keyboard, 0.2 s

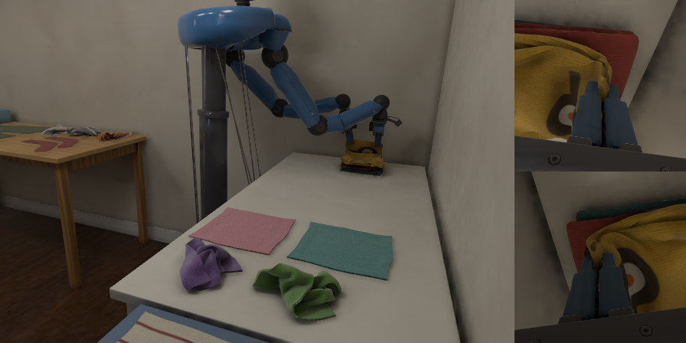R 611 359 1786, 14 93 33, -32 36 -87, 7. L 487 358 1830, 33 91 25, 32 -36 87, 7. Base. Camera 1287, 1 28 96, 100 -2 0

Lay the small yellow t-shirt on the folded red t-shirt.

R> d7 f11 w15 k2 j1 x2 L> d6 f10 w15 k2 x2
